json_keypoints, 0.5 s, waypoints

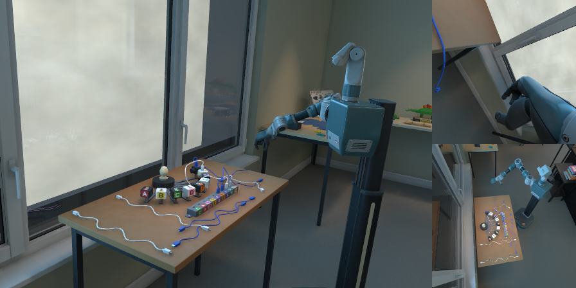R 275 -659 92, -14 -39 -91, 94 -35 1, 19, tips 15 23 124, 15 71 126, 6 43 74, -10 41 64, -21 40 58. Base. Camera 744 1562 714, -8 -96 -26, -100 6 7
{"arm": {"points": [292.0, -611.6, 201.3, 257.1, -652.1, 92.1, 293.5, -665.4, 92.3], "thumb": [14.6, 23.4, 124.2], "index": [15.5, 70.8, 125.9], "middle": [6.5, 43.5, 73.8], "ring": [-9.5, 41.0, 63.9], "little": [-21.4, 40.3, 57.8]}, "base": [0.0, 0.0, 0.000]}

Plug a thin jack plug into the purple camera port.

{"arm": {"points": [382.8, -499.3, 177.6, 355.9, -510.8, 59.6, 390.4, -528.4, 59.8], "thumb": [14.6, 23.1, 124.3], "index": [14.4, 70.5, 125.8], "middle": [6.4, 43.5, 74.1], "ring": [-10.0, 39.9, 65.8], "little": [-21.5, 39.1, 59.6]}}
